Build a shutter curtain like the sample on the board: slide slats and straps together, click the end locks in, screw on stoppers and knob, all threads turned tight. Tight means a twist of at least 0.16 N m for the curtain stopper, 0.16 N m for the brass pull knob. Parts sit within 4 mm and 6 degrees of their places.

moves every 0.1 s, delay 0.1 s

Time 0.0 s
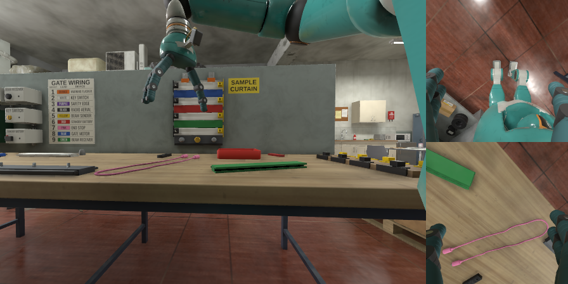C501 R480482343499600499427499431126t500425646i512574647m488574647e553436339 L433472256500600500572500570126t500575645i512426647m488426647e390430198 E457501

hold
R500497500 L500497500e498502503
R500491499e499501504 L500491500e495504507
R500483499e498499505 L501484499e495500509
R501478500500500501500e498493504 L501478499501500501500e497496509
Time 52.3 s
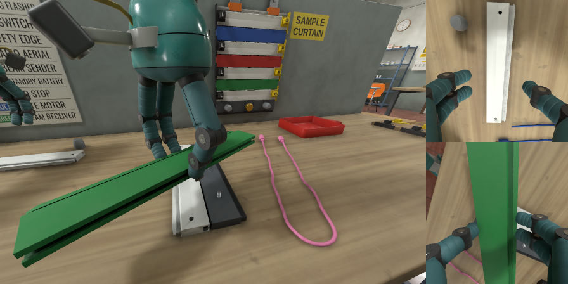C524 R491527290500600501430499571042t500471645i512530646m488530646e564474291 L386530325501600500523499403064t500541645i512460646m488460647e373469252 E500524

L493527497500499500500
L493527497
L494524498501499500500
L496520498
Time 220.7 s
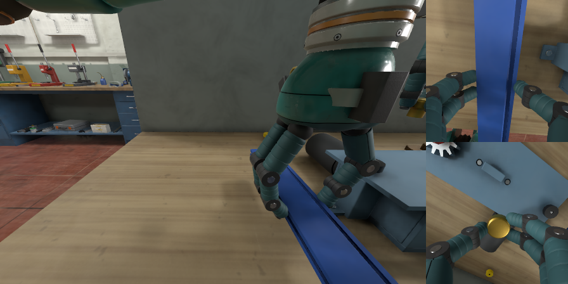C524 R576512306500600501418501442020t500481645i512519646m488518646e627468254 L522536285500600500599500516042t500529645i512470646m488470646e448481289 E500524

R478500499 L454489509500461501500
R465501499 L450488510499458500500
R455502498e478504528 L449488511499457500500
R449502498e474496530 L449489511500457501500
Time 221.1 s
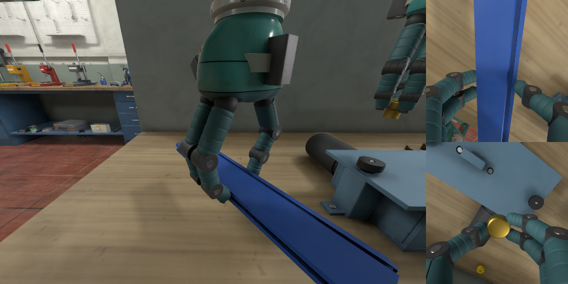C524 R559513306500600501418501442020t500481645i512519646m488518646e621470263 L498530290500600500565500576042t500529645i512470646m488470646e427480288 E500524

R448501498e470496530 L450489510500458501500
R448501497e466501530 L450488510499458500500e454497485
R449502497e465497528 L450488511499458500500
R451504498e465492524 L450489511499458501500
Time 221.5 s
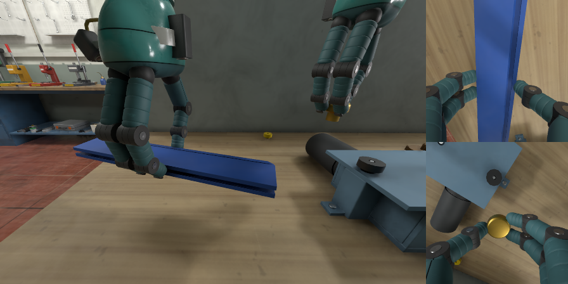C524 R539513305500600501418501442020t500481645i512519646m488518646e606469276 L478525294500600500513500599042t500529645i512470646m488470646e406478282 E500524

R456502498 L450488510500458501500
R467502498 L450488510500457500500
R479502499 L450490510499458500500
R490500500 L451488511499458500500
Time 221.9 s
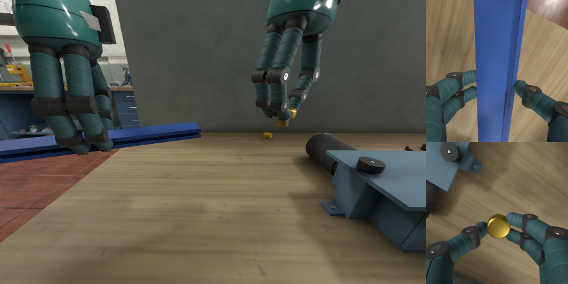C524 R524515304500600501418500442020t500481645i512519646m488518646e594468283 L453520298501600499444501583042t500529645i512470646m488470646e388473270 E500524

R497499500 L452488510499458500500
L454489510500460500500
L457490509500464501500
L467493507499473501500
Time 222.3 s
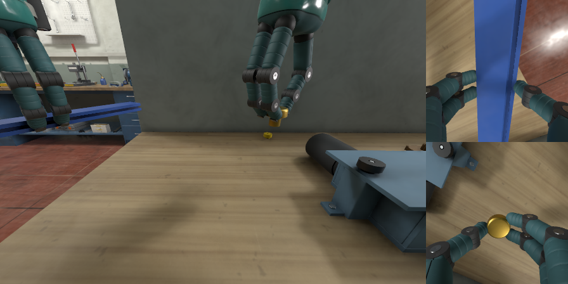C524 R523515304500600501418500442020t500481645i512519646m488518646e593468283 L435516302501600500410501544042t500529645i512470646m488470646e376468257 E500524

L479495505500482500500
L490497502500491500500
hold
L500500500
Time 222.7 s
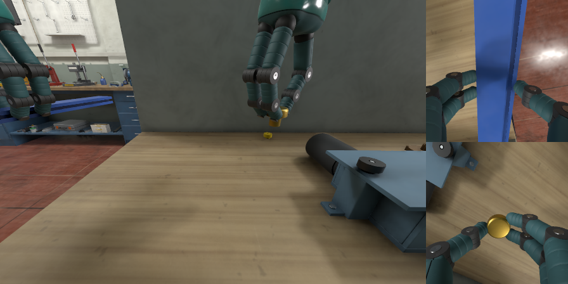C524 R523515304500600501418500442020t500481645i512519646m488518646e593468283 L429514303501600499404501527042t500529645i512470646m488470646e374467254 E500524

R500500500
hold
B499501503
B498502510
B498504517
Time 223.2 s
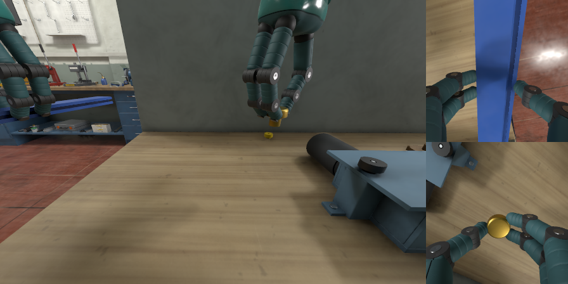C524 R523515304500600501418500442020t500481645i512519646m488518646e594468283 L429514303501600499404501528042t500529645i512470646m488470646e375467255 E500524

B497505523
B496507530
B495508537
B494510543
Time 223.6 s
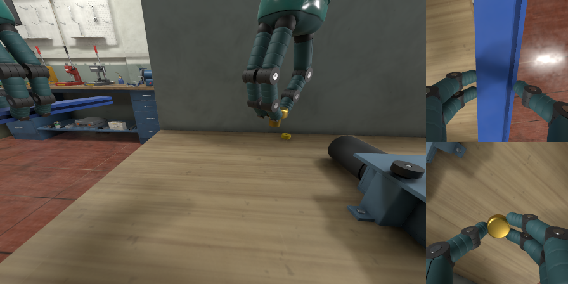C524 R523515304500600501418500442020t500481645i512519646m488518646e593468283 L429514303501600499404501528042t500529645i512470646m488470646e374467254 E500524

B493511549
B492512554
B491513558
B491514563
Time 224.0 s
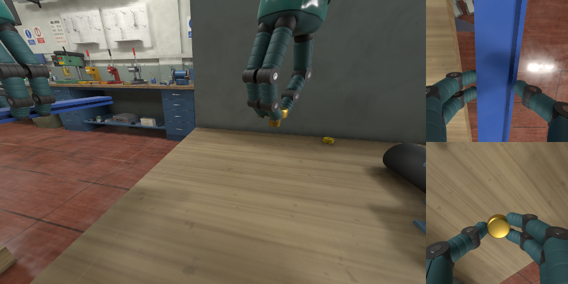C524 R523515304500600501418500442020t500481645i512519646m488518646e596468281 L429514303501600499404501528042t500529645i512470646m488470646e376467258 E500524

B490514568
B489515572
B489516575
B489517577
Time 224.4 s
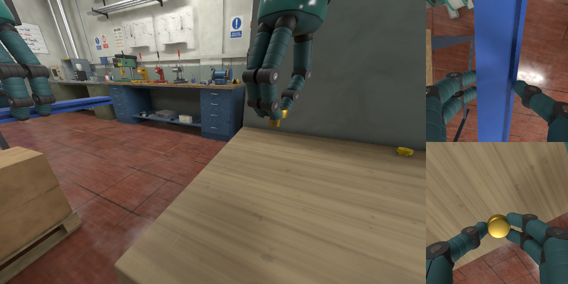C524 R523515304500600501418500442020t500481645i512519646m488518646e593468283 L429514303501600499404501528042t500529645i512470646m488470646e374467254 E500524

B488518580
B488518582
B488518583
B487518583
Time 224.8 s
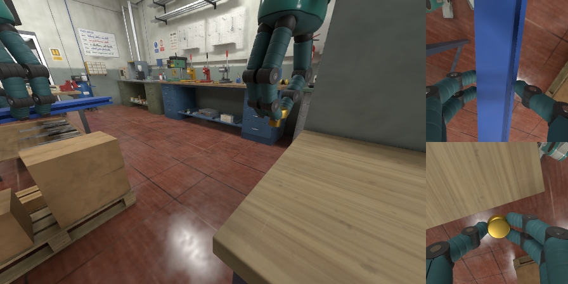C524 R523515304500600501418500442020t500481645i512519646m488518646e597468281 L429514303501600499404501528042t500529645i512470646m488470646e377467259 E500524

B487517582
B488517582
B488517581
B488517580
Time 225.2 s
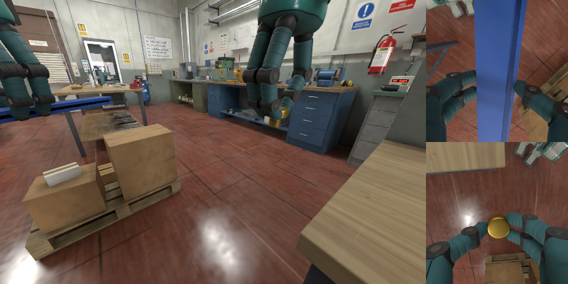C524 R523515304500600501418500442020t500481645i512519646m488518646e593468283 L429514303501600499404501528042t500529645i512470646m488470646e374467254 E500524

B489517577
B489516574
B490516570
B490515566
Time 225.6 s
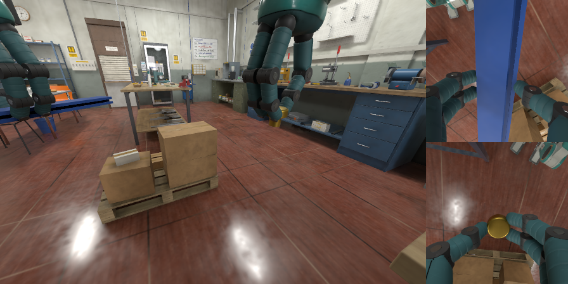C524 R523515304500600501418500442020t500481645i512519646m488518646e596468282 L429514303501600499404501528042t500529645i512470646m488470646e377467258 E500524

B491513562
B492512557
B493511552
B493510546
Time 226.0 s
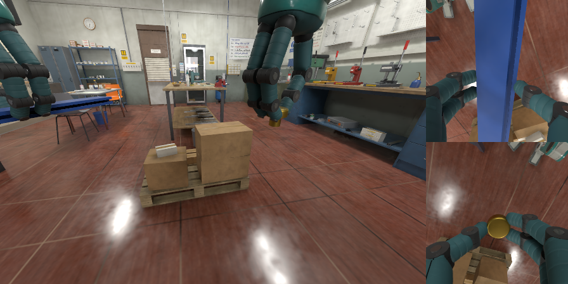C524 R523515304500600501418500442020t500481645i512519646m488518646e593468283 L429514303501600499404501528042t500529645i512470646m488470646e374467254 E500524

B494509540
B495508534
B496506528
B497505521
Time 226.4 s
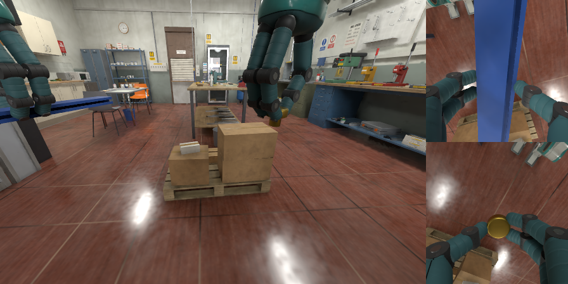C524 R523515304500600501418500442020t500481645i512519646m488518646e594468283 L429514303501600499404501528042t500529645i512470646m488470646e374467254 E500524

B499503514
B500502508
B504501502
B516500500
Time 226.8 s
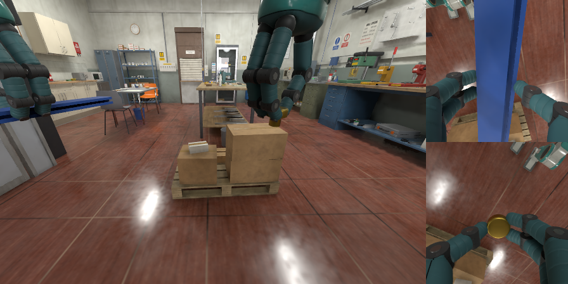C524 R523515304500600501418500442020t500481645i512519646m488518646e593468284 L429514303501600500404501528042t500529645i512470646m488470646e374467255 E500524

B532500499
B544500500
B547500500
B541500500
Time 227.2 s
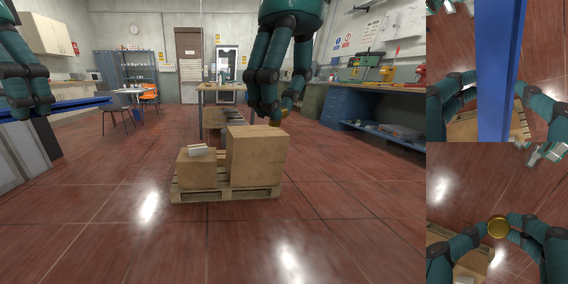C524 R524515304500600500418500442020t500481645i512519646m488518646e594468280 L429515303501600499404501528042t500529645i512470646m488470646e374466251 E500524

B526500499
B510500499
B503500497
B507500493
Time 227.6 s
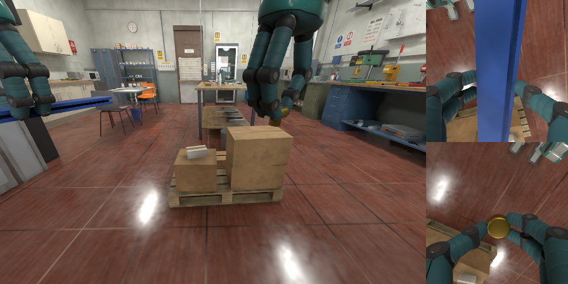C524 R523514304500600501418500442020t500481645i512519646m488518646e593468284 L429514303501600499404501528042t500529645i512470646m488470646e374467255 E500524

B515499487
B524499481
B531499477
B536499473
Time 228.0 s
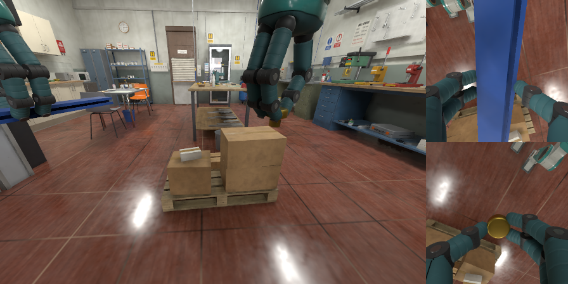C524 R523515304500600501418500442020t500481645i512519646m488518646e593468283 L429514303501600499404501528042t500529645i512470646m488470646e374467254 E500524

B540498469
B546498464
B551497461
B555497457
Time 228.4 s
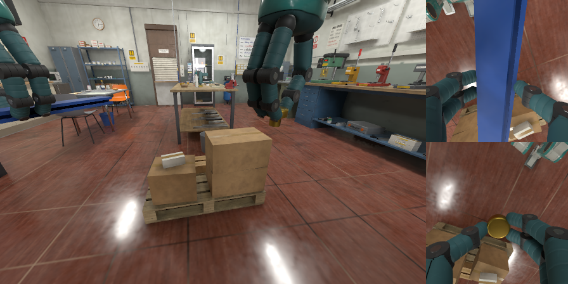C524 R523515304500600501418500442020t500481645i512519646m488518646e594468284 L429514303501600500404501528042t500529645i512470646m488470646e374467255 E500524

B559496454
B562496451
B565496449
B567496447
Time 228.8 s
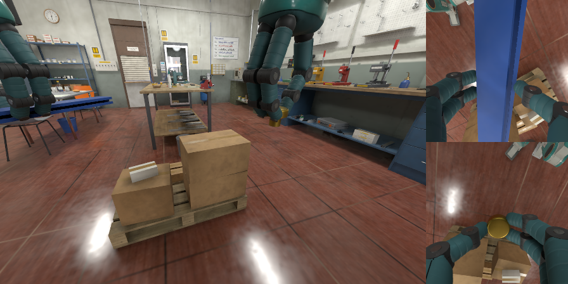C524 R523515304500600501418500442020t500481645i512519646m488518646e592468282 L429514303501600499404501528042t500529645i512470646m488470646e373467248 E500524

B569495446
B571495445
B571495444
B571495444
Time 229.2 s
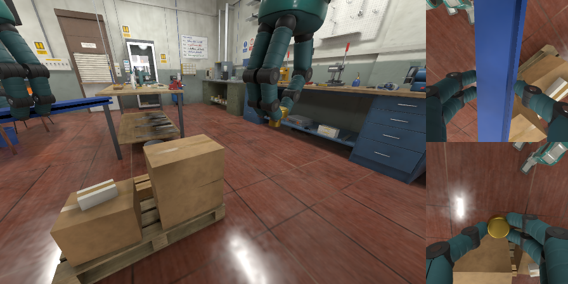C524 R523515304500600501418500442020t500481645i512519646m488518646e594468283 L429514303501600499404501528042t500529645i512470646m488470646e374467254 E500524

B571495444
B570496445
B569496447
B567496448
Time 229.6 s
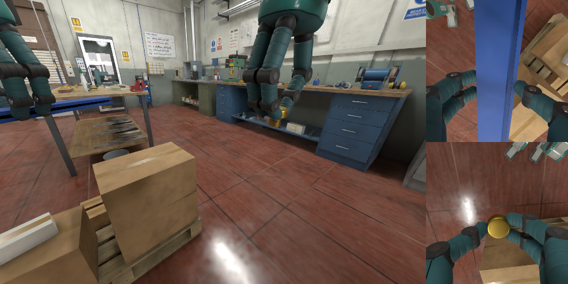C524 R524515304500600501418500442020t500481645i512519646m488518646e592468281 L429514303501600499404501528042t500529645i512470646m488470646e374467248 E500524

B563496450
B561496452
L501499499501500500500 B557496455
B552497459
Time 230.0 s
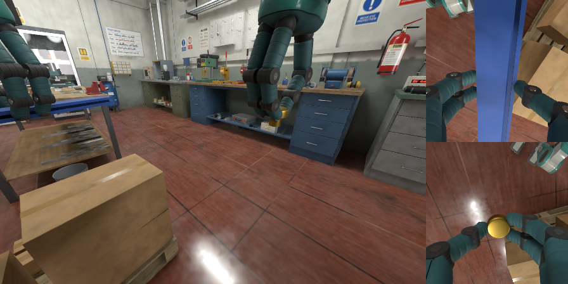C524 R523515304500600501418500442020t500481645i512519646m488518646e594468283 L430514303501600499404501528042t500529645i512470646m488470646e374467254 E500524

L500499498 B548498463
B543498467
B538498470
B532499474
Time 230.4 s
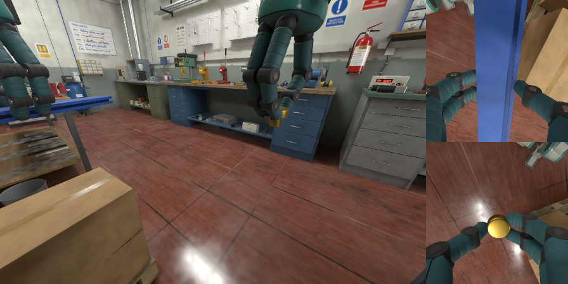C524 R523515304500600501418500442020t500481645i512519646m488518646e593468282 L429514303501600500404501528042t500529645i512470646m488470646e374466251 E500524

B527499479
B520499485
B514500489
B507500494
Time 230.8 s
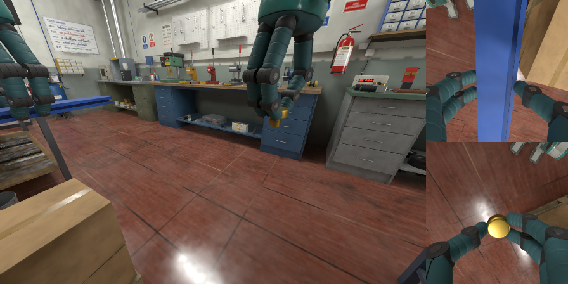C524 R523515304500600501418500442020t500481645i512519646m488518646e593468283 L429514303501600500404501528042t500529645i512470646m488470646e374467253 E500524

hold
hold
hold
hold
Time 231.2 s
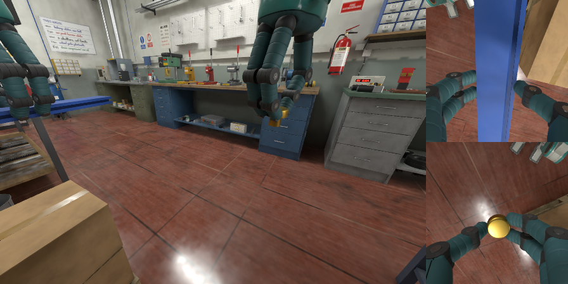C524 R523515304500600501418500442020t500481645i512519646m488518646e593468284 L429514303501600500404501528042t500529645i512470646m488470646e374467254 E500524

hold
hold
B505500497
B513501493
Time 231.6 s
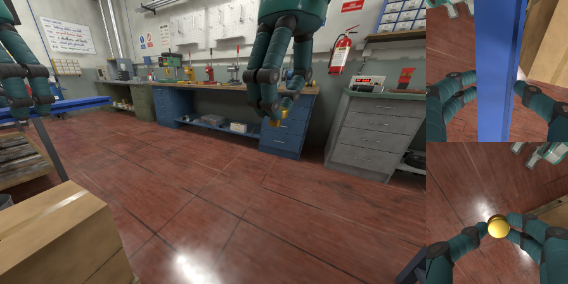C524 R523514304500600501418500442020t500481645i512519646m488518646e593468284 L429514303501600500404501528042t500529645i512470646m488470646e374467254 E500524

B520502490
B527502487
B533502484
B538502481
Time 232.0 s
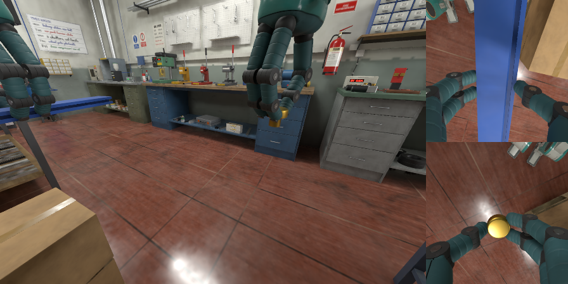C524 R523515304500600501418500442020t500481645i512519646m488518646e593468282 L429514303501600500404501528042t500529645i512470646m488470646e374467251 E500524

B544502477
B550502475
B554503473
B559503470
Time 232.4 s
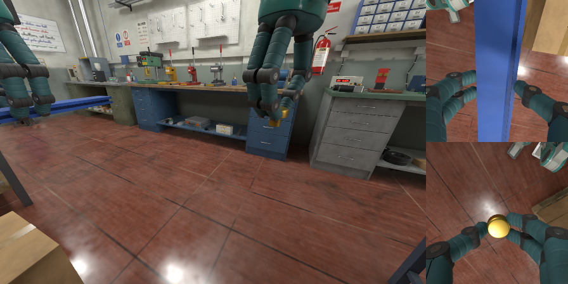C524 R523515304500600501418500442020t500481645i512519646m488518646e593468281 L429514303501600500404501528042t500529645i512470646m488470646e374467249 E500524

B562503468
B565503467
B567502466
B569502465
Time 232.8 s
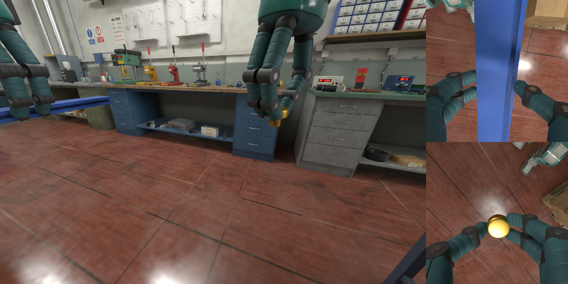C524 R523515304500600501418500442020t500481645i512519646m488518646e593468281 L429514303501600500404501528042t500529645i512470646m488470646e374467249 E500524

B571503464
B572503463
B571503464
Rm500493498 B570503465
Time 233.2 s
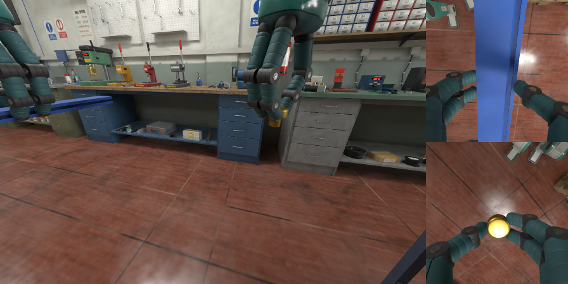C524 R523515304500600501418500442020t500481645i512519646m488518646e594468283 L429514303501600500404501528042t500529645i512470646m488470646e374467254 E500524

B569503465
B567503466
B564503468
B560502469
